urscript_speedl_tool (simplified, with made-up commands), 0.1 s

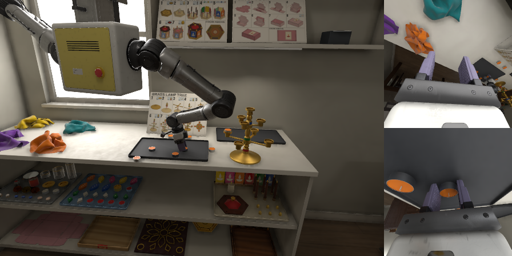R -46 544 1145, 26 97 -1, 7 0 100, 37. L -737 188 1406, 0 100 0, 95 0 31, 52. Base. Camera 570, 0 35 94, 100 -1 0

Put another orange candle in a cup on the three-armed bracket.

right: speedl(in_tool([-0.021, 0.006, -0.024, 0.00, 0.00, 0.00]), a=5)
right: rq_move(165)
left: speedl(in_tool([0.000, 0.000, 0.000, 0.00, 0.00, 0.00]), a=5)
left: rq_move(113)
set_base([0.000, 0.000, 0.00])
